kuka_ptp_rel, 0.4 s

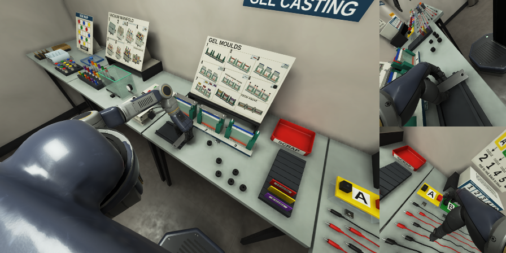R joints 80 66 -63 111 62 -87 17, 452 -359 203, 0 0 -100, 100 0 0, 96, tips 15 -12 123, 21 106 124, 4 106 125, -13 107 122, -28 104 102. L joints 72 67 -90 70 105 -84 -94, 435 348 21, 0 0 -100, -1 100 0, 27, tips 15 -26 125, 24 -68 125, 6 -67 126, -10 -40 66, -21 -39 60. Torso joints 559. Base. Head 37 49. Camera 95 47 617, 52 40 -75, 60 -80 0

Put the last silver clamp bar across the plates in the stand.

L: GRIP(9.0)
L: SET_thumb({thumb_x 1.9, thumb_y -18.3, thumb_z -6.8})
L: SET_index({index_x -0.9, index_y 7.1, index_z -2.3})
L: SET_middle({middle_x 0.1, middle_y 6.6, middle_z -3.9})
L: SET_ring({ring_x 0.0, ring_y 0.1, ring_z -2.5})
L: SET_little({little_x -0.3, little_y -0.6, little_z -2.6})
